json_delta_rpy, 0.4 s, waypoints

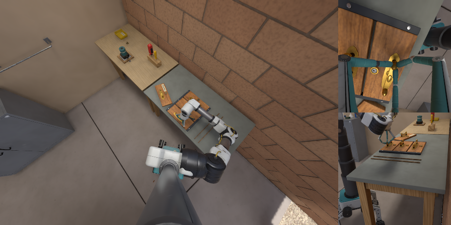R 387 -54 26, -1 1 -100, -68 73 1, 11, tips 0 -12 167, 9 6 166, -10 8 167. Base. Camera 33 5 1124, 35 8 -93, 21 -98 0

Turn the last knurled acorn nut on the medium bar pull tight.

{"arm": {"position": {"x": 0.1, "y": -0.2, "z": 0.2}, "rotation": {"roll": -0.1, "pitch": -0.1, "yaw": -0.2}, "grip": 0.08, "thumb": {"thumb_x": 0.0, "thumb_y": -1.8, "thumb_z": 0.3}, "index": {"index_x": 1.2, "index_y": 0.7, "index_z": 0.2}, "middle": {"middle_x": -1.3, "middle_y": 0.7, "middle_z": 0.2}}, "base": {"forward": 0.1, "left": 0.0, "turn_left": 0.0}}
